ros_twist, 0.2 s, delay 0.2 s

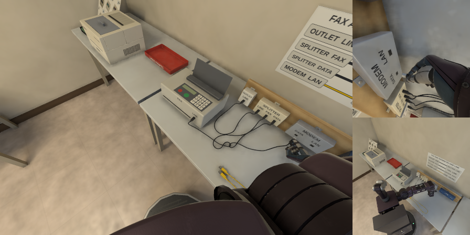R 208 -619 69, 92 -39 4, 1 -7 -100, 0, tips 12 40 105, 14 57 105, 5 38 53, -8 36 47, -18 35 43. Base. Head -19 55. Camera 117 -27 656, 54 -18 -82, -32 -95 0

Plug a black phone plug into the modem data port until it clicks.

twist: {linear: {x: 0.001, y: -0.002, z: -0.001}, angular: {x: 0.00, y: 0.00, z: 0.00}}
gripper: {position: 0.000}
thumb: {thumb_x: 0.000, thumb_y: 0.000, thumb_z: 0.000}
index: {index_x: 0.000, index_y: 0.000, index_z: 0.000}
middle: {middle_x: 0.000, middle_y: 0.000, middle_z: 0.000}
ring: {ring_x: 0.000, ring_y: 0.000, ring_z: 0.000}
little: {little_x: -0.001, little_y: 0.000, little_z: 0.007}
cmd_vel: {linear: {x: 0.000, y: 0.000}, angular: {z: 0.00}}
head: {pan: 0.00, tilt: 0.00}
